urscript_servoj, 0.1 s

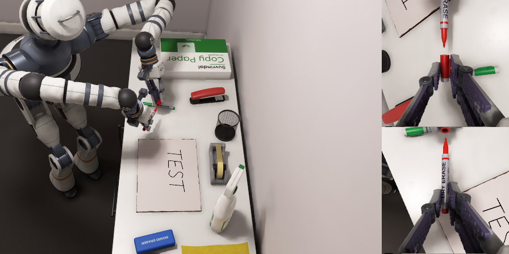R joints 144 -3 53 62 -23 -63 107, 476 96 82, -4 40 -92, 91 39 12, 11. L joints -40 116 -100 130 86 78 -2, 418 217 81, 46 -9 -88, -84 -37 -40, 16. Torso joints 383. Camera 1134 -505 1236, -37 49 -79, 72 69 9
servoj([2.5128, -0.0495, 0.9311, 1.0852, -0.4049, -1.0936, 1.8723]) # right
rq_move(231) # right
servoj([-0.6997, 2.0198, -1.7525, 2.2750, 1.5012, 1.3570, -0.0403]) # left
rq_move(222) # left
set_torso([0.383])

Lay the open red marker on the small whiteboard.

servoj([2.5083, -0.0479, 0.9240, 1.0762, -0.4041, -1.0917, 1.8782]) # right
rq_move(255) # right
servoj([-0.6993, 2.0253, -1.7518, 2.2649, 1.5147, 1.3613, -0.0361]) # left
rq_move(255) # left
